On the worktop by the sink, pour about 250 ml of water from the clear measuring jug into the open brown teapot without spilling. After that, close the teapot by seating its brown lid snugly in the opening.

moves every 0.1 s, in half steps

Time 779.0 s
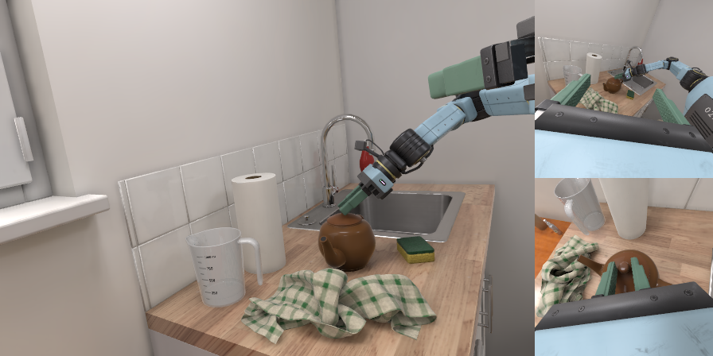C510 R539565462423563507509500600028e643509494 L551497329493507600599493508110e598552256

R500496500
R503488500
R507476500500500500513
R514454499e525504497
R520434497500500500532e533504498
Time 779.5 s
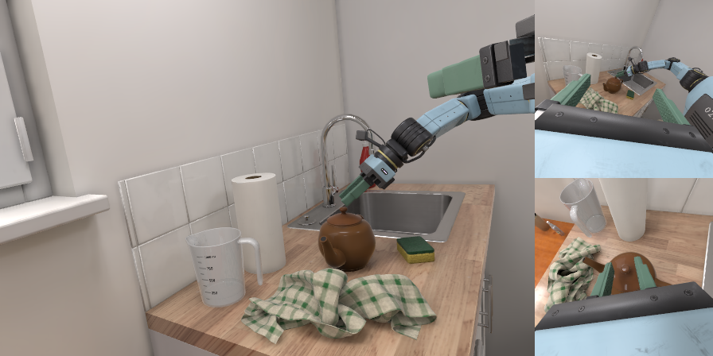C510 R541557462423564507509500600044e646509494 L551497329493507600599493508110e598552256

R530420498e539502496
R540414498500500500520e545500494
R542418497e542504494
R538432497500500500507
R528454497
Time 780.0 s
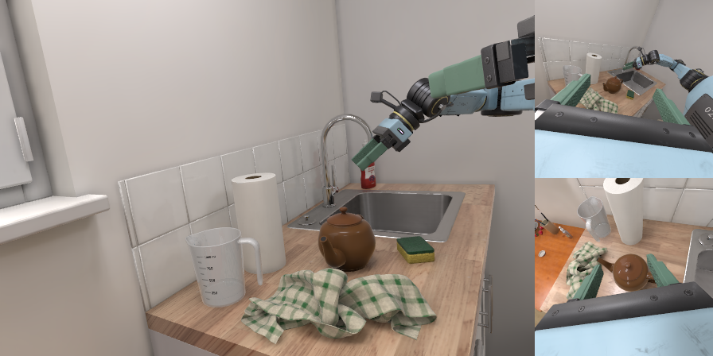C510 R551537461423564507509500600077e658510493 L551497329493507600599493508110e598552256

R518472497
R507486500
hold
hold
hold
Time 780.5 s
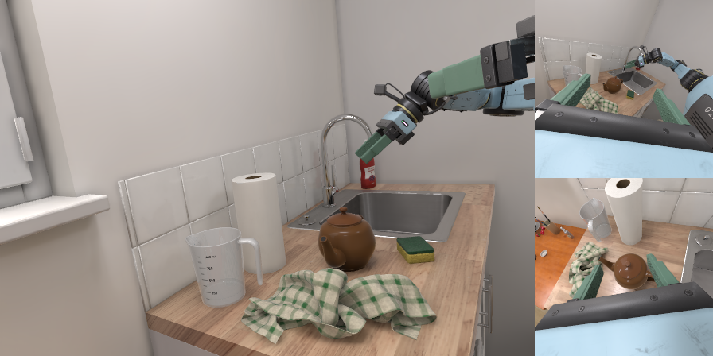C510 R553534461423564507509500600077e660510493 L551497329493507600599493508110e598552256

hold
hold
hold
hold
hold
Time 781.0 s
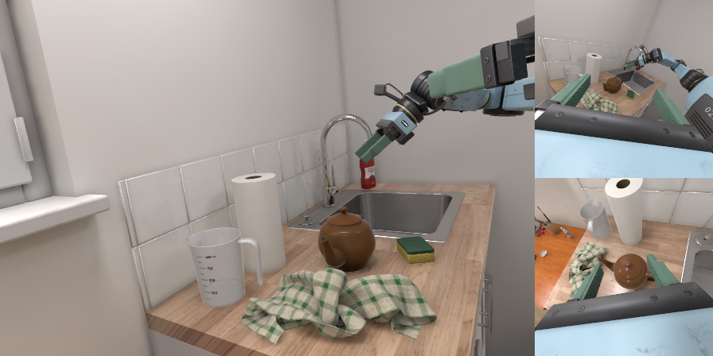C510 R553534461423564507509500600077e660510493 L551497329493507600599493508110e598552256

hold
hold
hold
hold
hold
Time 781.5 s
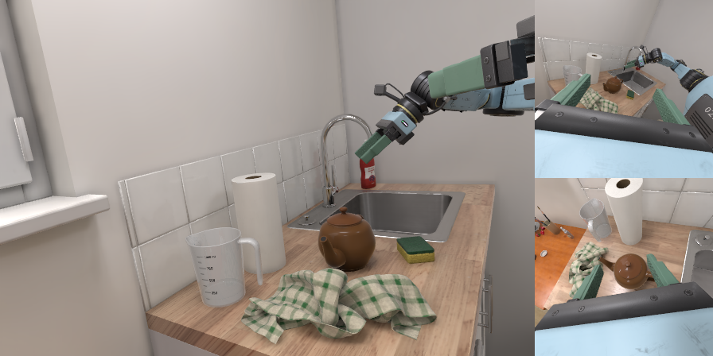C510 R553534461423564507509500600077e660510493 L551497329493507600599493508110e598552256

hold
hold
hold
hold
hold
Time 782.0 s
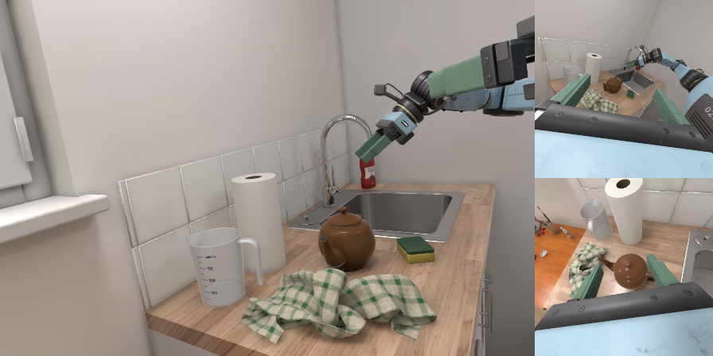C510 R553534461423564507509500600077e660510493 L551497329493507600599493508110e598552256

done
